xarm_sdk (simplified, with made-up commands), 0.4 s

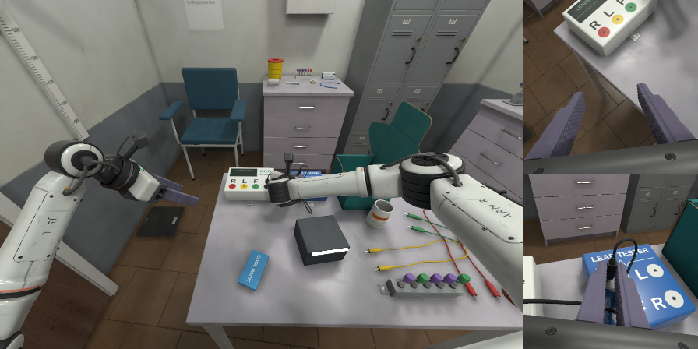R 654 -306 70, 67 -56 -49, -64 -77 0, 12. L 579 91 153, 34 -48 -81, -82 -57 0, 70. Base. Camera 151 -22 552, 74 -20 -65, -26 -96 0
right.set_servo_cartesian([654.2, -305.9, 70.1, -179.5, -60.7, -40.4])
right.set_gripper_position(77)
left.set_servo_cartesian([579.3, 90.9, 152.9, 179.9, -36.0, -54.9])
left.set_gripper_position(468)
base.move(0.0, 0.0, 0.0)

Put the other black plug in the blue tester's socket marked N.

right.set_servo_cartesian([654.1, -306.9, 54.0, -179.9, -59.1, -40.1])
right.set_gripper_position(0)
left.set_servo_cartesian([579.8, 90.7, 152.8, 179.9, -36.0, -54.9])
base.move(0.1, -0.1, 0.0)
